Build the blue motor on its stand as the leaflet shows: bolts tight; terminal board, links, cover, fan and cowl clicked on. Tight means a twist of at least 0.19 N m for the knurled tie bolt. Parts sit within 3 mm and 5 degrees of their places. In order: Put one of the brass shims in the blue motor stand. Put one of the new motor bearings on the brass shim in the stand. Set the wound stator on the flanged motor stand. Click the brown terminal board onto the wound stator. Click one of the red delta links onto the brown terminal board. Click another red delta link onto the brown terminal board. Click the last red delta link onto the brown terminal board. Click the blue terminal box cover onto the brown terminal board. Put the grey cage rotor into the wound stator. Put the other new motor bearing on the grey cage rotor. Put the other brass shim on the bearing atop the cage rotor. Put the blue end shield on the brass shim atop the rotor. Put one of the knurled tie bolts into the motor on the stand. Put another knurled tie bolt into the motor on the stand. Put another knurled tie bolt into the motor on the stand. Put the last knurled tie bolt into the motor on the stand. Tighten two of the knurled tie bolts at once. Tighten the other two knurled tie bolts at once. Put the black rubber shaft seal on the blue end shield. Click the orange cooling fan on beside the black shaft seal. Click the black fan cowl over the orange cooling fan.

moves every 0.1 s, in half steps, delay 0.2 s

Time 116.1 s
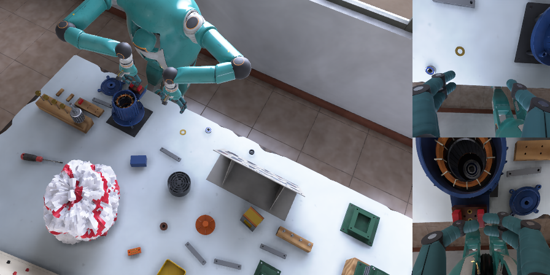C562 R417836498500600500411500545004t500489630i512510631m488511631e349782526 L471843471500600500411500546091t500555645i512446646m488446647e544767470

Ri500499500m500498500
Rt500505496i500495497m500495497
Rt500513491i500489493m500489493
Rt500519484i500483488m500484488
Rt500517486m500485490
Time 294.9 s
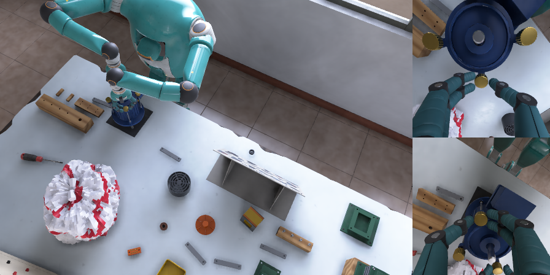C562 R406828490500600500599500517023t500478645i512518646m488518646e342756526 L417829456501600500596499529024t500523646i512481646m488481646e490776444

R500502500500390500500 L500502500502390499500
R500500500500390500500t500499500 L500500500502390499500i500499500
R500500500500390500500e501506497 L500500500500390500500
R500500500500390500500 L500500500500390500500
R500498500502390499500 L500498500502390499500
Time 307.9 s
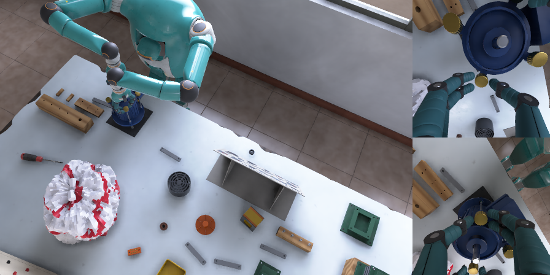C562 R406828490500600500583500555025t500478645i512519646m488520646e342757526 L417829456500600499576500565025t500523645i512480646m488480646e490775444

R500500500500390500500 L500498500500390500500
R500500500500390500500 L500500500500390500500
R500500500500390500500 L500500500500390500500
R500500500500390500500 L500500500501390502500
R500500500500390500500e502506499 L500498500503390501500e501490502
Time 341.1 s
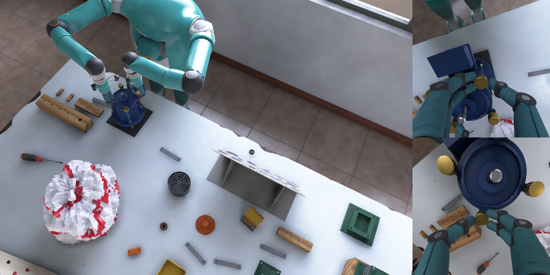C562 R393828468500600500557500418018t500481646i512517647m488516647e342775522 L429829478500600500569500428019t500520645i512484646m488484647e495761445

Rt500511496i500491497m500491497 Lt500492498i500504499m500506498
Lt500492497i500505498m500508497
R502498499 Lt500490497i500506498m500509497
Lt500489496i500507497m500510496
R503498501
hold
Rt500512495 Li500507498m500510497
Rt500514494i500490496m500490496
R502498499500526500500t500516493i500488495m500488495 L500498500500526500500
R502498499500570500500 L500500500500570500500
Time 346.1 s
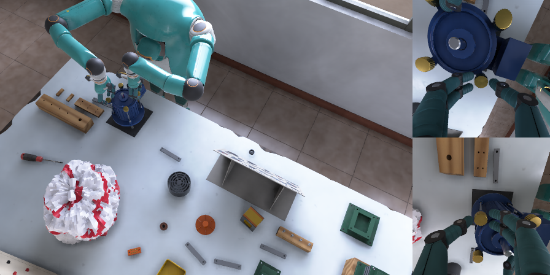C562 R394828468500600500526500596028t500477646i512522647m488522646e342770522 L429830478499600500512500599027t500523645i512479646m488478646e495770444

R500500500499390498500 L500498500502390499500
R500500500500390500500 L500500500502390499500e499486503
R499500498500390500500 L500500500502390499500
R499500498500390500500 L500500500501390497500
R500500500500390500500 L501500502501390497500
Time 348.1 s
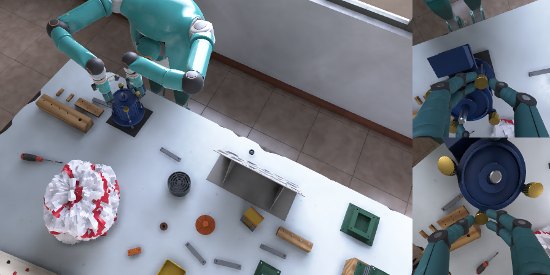C562 R393827468500600500559500419018t500481646i512516647m488515647e342775522 L429829478500600500570500429020t500521645i512486646m488484647e495761445

Rt500518492i500488495 Lt500486495i500508496m500509496
R502500499500526500500t500518493i500487495m500489496 L502500499498526501500t500488496i500508497m500508497
R502500499500570500500m500489496e500492500 L500500500498570501500t500488496i500509497m500509497
R502500499500600500500 L500498500498600501500
R502500499498610501500 L500498500499608503500e502504499
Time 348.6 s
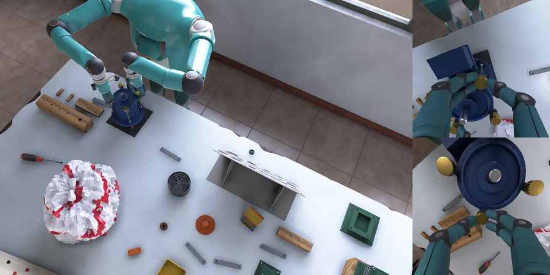C562 R393828468500600500547500412015t500484645i512515646m488515646e342775522 L429830478500600500559500419015t500518645i512487646m488485646e495762445

R502500499498612501500 L500500500499610503500t500488495m500509497
R501500497498612501500 L500500500498610501500t500486494i500509496m500510496
R499500498498612501500 L498498501498610501500t500484494i500510496m500512496
R499500498498610501500 L499498503498610501500t500484493
R499500498498610501500 L501498502499610503500i500510496
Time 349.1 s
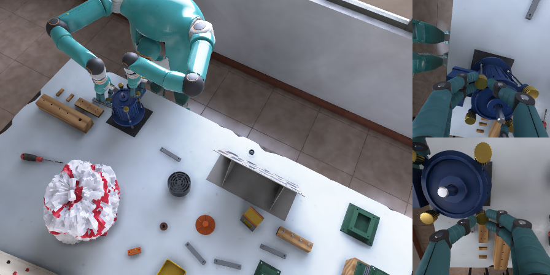C562 R394828468500600500449500414015t500484645i512515646m488515646e342774522 L429830478499600500462500408015t500518645i512488646m488485646e495764444

R499500498498612501500e501490502 L501498502499610503500e502504499
R497500499498612501500 L501498502498610501500
R497500499500612500500 L502498504498612501500
R496500500500612500500 L502498504498612501500
R496500500499612503500 L502498504498610501500e500504500
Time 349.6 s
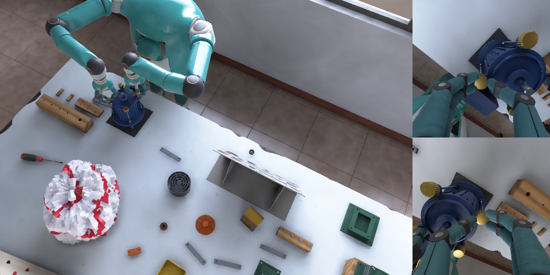C562 R394828468500600500400500500014t500484645i512516646m488515646e342773522 L428830478499600501401499486015t500518645i512488646m488486646e496767444

R496500502499612503500 L502498504499610503500
R496500502500612500500 L504498503499610503500
R496500502500612500500 L504498503498610501500
R497500504501612502500 L504498503498610501500
R497500504501612502500e500488500 L504498503498610501500e500502500
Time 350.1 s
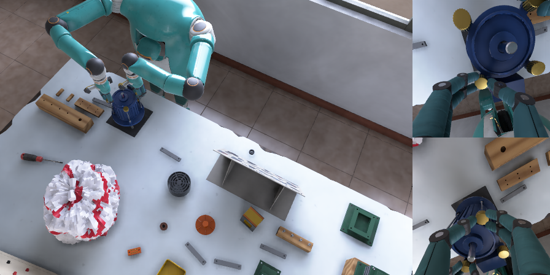C562 R394828468501600500450501586014t500483646i512515646m488514646e342772522 L428830478499600501438499579015t500519645i512488646m488486646e496769444

R497500504501612502500 L505498502498610501500
R497500504501612502500 L505498502498610501500
R498500505500612500500 L504498500498610501500
R500500504500612500500 L504498500498612501500
R500500504502612499500 L504498500498610501500e502500499
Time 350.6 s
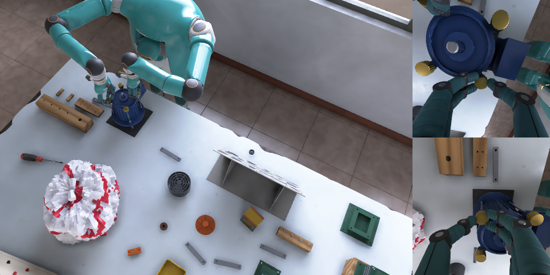C562 R394828468500600500550500587014t500483646i512515646m488514646e343770522 L428830478500600501537499593014t500518645i512488646m488486646e495771444

R500500504502612499500 L504498500498610501500
R502500504501612502500 L504498498498610501500
R502500504501612502500t500509497i500493498m500495499e503484501 L504498498498610501500t500492497i500505498m500506498
R502500504500612500500t500499500i500499500m500499500 L504498498498610501500t500501500i500501500m500501500
R502500504500586500500t500498500i500501500m500501500 L502498499498586501500t500502500i500499500m500499500
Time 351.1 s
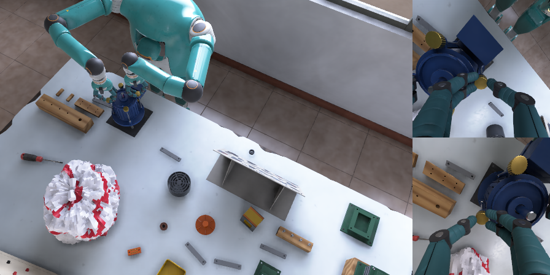C562 R393828468500600500600500500014t500483646i512515646m488514646e342769522 L428830479500600501599500515014t500518645i512488646m488485646e495773443

R501500502502542499500t500497500i500503500m500503500 L501498497498542501500t500503500i500498500m500498500
R501500502502486499500t500497500i500504500m500504500 L502500499500486500500t500504500i500497500m500496500
R500500500500432500500t500496500i500505500m500505500 L500500500502430499500i500497499
R500500500500400500500m500506500 L500500500501400497500t500501500m500497499e500488500
R500500500500392500500m500503500 L500500500501392497500t500499500m500499500
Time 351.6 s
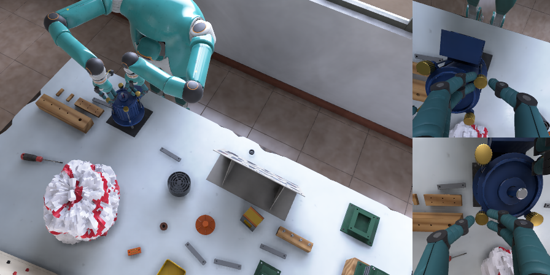C562 R394828468500600500594500466022t500479646i512519647m488518646e343767523 L429830478500600500598500480022t500522645i512484647m488482647e495774443

R500500500500390500500 L500500500502390499500
R500500500500390500500 L500500500502390499500
R500500500500390500500 L500498500502390499500i500497501m500499500
R500500500502390499500 L500498500502390499500t500501500e502488499
R500500500502390499500 L500500500502390499500
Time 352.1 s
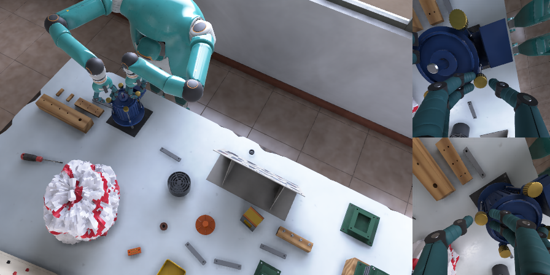C562 R394828468500600500578500563028t500477646i512521647m488522646e342769523 L429830478500600501568499574024t500522645i512482646m488480647e495772444

R500500500500390500500 L500500500501390497500i500498500m500499500
R500498500500390500500 L500498500501390497500m500499500
R500500500500390500500 L500500500502390499500
R500500500500390500500 L500500500502390499500e505490502
R500500500500390500500 L500500500502390499500
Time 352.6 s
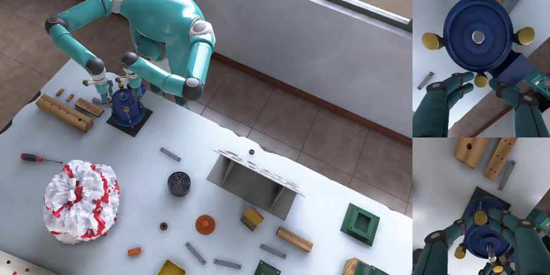C562 R394828468500600500485500599028t500477646i512522647m488522646e342771522 L429829478500600501471499596027t500523645i512479646m488479647e495770444

R500498500500390500500 L500500500502388499500
R500502500502390499500 L502502499502390499500
R500500500500390500500 L500500500501390497500e500488500
R500500500500390500500 L500500500501390497500
R500500500500390500500 L500500500502390499500
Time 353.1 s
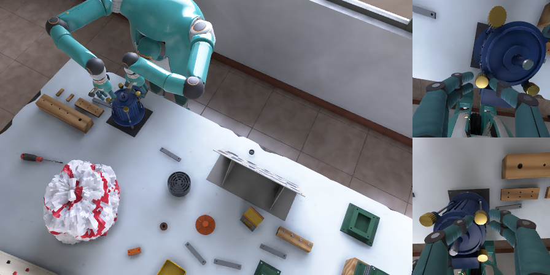C562 R394828468500600500407500537028t500477646i512522647m488522646e342773522 L429829478499600501403499523027t500523645i512479646m488478647e496768444

R502500499500390500500 L500500500502390499500
R502500499502390499500 L500500500502390499500e498488501
R500500500502390499500 L500500500502390499500
R498500501500390500500e498496501 L500500500504390498500
R500498500500390500500 L498498501504390498500
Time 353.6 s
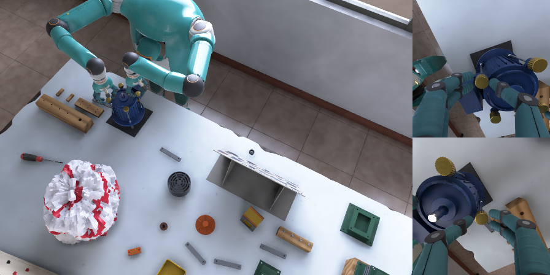C562 R394828468500600500421500438028t500477646i512522647m488522646e342774522 L429830478499600500432499427027t500523645i512479646m488478647e496765444

R500498500500390500500 L500500500501390497500
R500500500502390499500 L500500500501390497500
R500500500502388499500 L500500500502390499500e497484504
R500500500500390500500 L500500500502390499500
R500502500500416500500t500506499i500495500m500496500 L500500500502414499500t500496500i500504500m500505500
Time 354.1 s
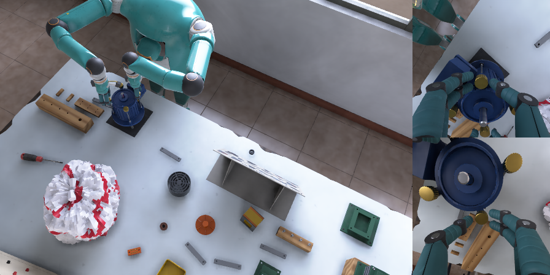C562 R394827468500600500514500401028t500477646i512522647m488522646e342774522 L429830478500600500528500404027t500523645i512479646m488478647e495763444

R500502500500458500500 L500502500502458499500
R500502500t500506500i500495500 Lt500496500i500504500m500505500
Rt500501500i500495500m500496500 Lt500496500i500504500m500505500
Ri500496500m500496500 Lt500501500i500504500m500505500
Rt500499500 Li500504500m500501500
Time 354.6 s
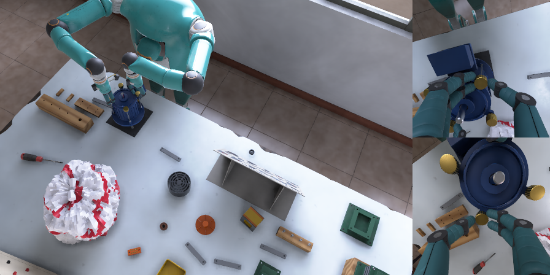C562 R394828468500600500560500420020t500481646i512517647m488518646e342775522 L429830478500600500571500430020t500520645i512482646m488483647e495761445

Rt500504499i500497499m500499500 Lt500494498i500503499m500505498
Rt500511496i500493497m500495498 Lt500486495i500507497m500509496
Rt500518493i500489495m500490496 Lt500482493i500511495m500513494
R498502501t500519492i500487494m500488495 Lm500513495
Ri500487495 Lt500486495i500508497m500512496
Rt500517493 Lt500489496i500506498m500510497
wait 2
R500502500500538500500t500522489i500482492m500484493 L500500500498538501500t500484494i500510497m500514495
R500502500500576500500t500524488i500481492m500483493 L500500500498576501500t500483493i500510496m500514494
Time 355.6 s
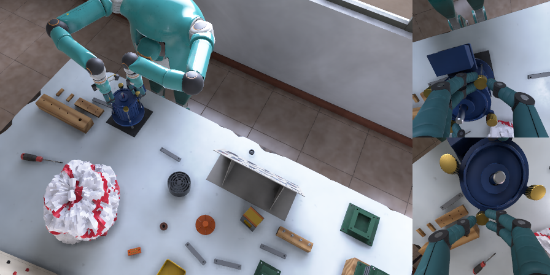C562 R393828468500600500559500419015t500483645i512515646m488516646e342775522 L429830478500600500571501429015t500518645i512486645m488485647e495761445

R499500498500590500500 L500500500498590501500i500511496m500515494
R499500498500590500500m500483493 L498500501498590501500
R499500498500590500500 L498500501498590501500e500502500
R497500499498590501500 L499500503500592500500t500482492m500515494
R497500499498592501500 L499498503500592500500t500479491i500513495m500517493
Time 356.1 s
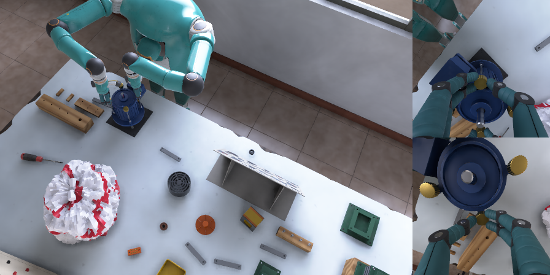C562 R394828468500600500501500400014t500484645i512514646m488515646e342775522 L429830478499600500516500401014t500517645i512487645m488485646e495764444

R497500499500592500500 L501500502498590501500t500481492i500510496m500515494
R497500499500590500500e500492500 L501500502498590501500t500479490i500512495m500517493
R496500500500590500500 L501498502500590500500t500477489i500514494m500519492
R496500500498592501500 L502498504500590500500t500475488i500515494
R496500500499592503500 L502500504498592501500e502502499
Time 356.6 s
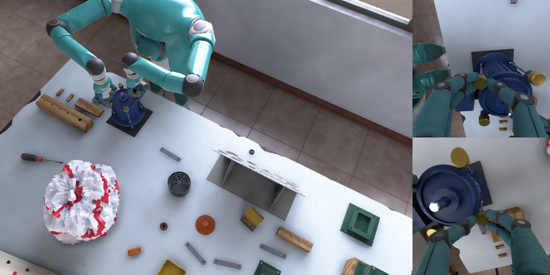C562 R394828468501600500425501434014t500483645i512514646m488515646e342774522 L429830478500600500436500423014t500518645i512487645m488485646e495765444

R496500502501590502500 L502500504498592501500i500514494
R496500502500590500500 L502498504498590501500
R495500503500592500500 L502498504500590500500
R495500503501592502500 L504498503500592500500
R495500503501590502500 L504498503499592503500
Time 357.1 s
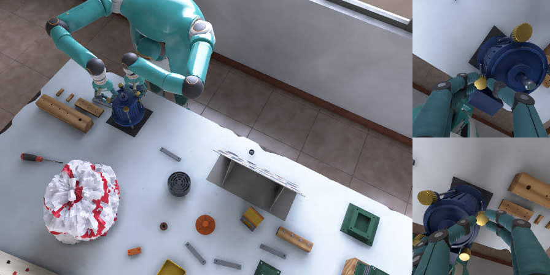C562 R394828468501600500401501513014t500483645i512514646m488515646e342773522 L428830478500600500400500498014t500517645i512488645m488486646e495767444

R496500505500590500500 L504498503499590503500e504500500
R496500505500592500500 L504498503498590501500
R496500505501592502500e501490502 L504498503498590501500
R497500504501590502500 L505498502500590500500
R497500504501590502500 L505498502500592500500
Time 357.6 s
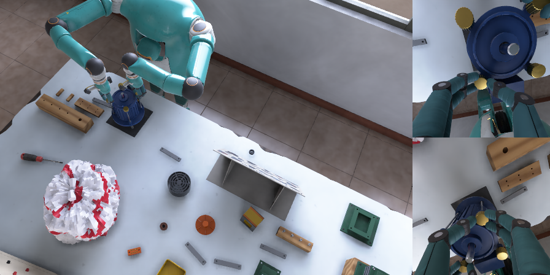C562 R394828468501600499445501584014t500483645i512514646m488515645e342773522 L428830478499600500434499575014t500517645i512488645m488486646e495769444

R498500505502590499500 L505498502498592501500
R498500505502590499500 L504498500498590501500
R498500505500592500500 L504498500498590501500
R500500504501592502500 L504498500498590501500
R502500504503590501500e502490499 L504498498498590501500e502498499
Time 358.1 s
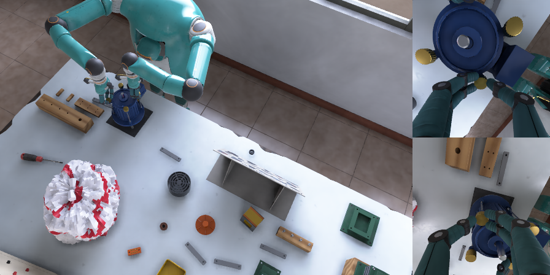C562 R393828468501600499527500596014t500483645i512513646m488515645e342771523 L428830478500600501513499599014t500517645i512488645m488486646e495771444

R503500501502586499500 L504498498500588500500
R503500501500566500500i500486493m500481492 L504498498500568500500
R504500500500544500500 L502498499498544501500
R505500497499534498500i500491496m500478490 L500498500498534501500i500518492
R504502495499530498500i500495498m500477490 L498498501500532500500
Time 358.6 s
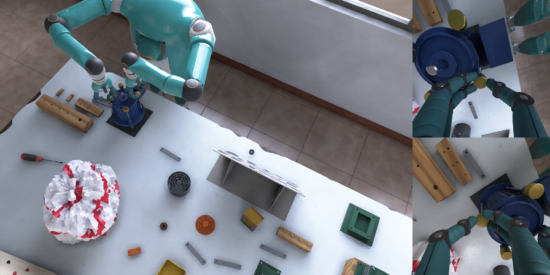C562 R393828469500600500587500550011t500485644i512508644m488518646e342770523 L429830478500600501579499562014t500517645i512485646m488486646e495772444

R504504495499530498500t500521490i500496499m500476489 L498498501500532500500
R499502498500488500500t500514494i500493497m500481493 L500500500500488500500
R499502498500476500500 Lt500477488i500521491m500516493
Rt500516492i500492496m500480493
hold
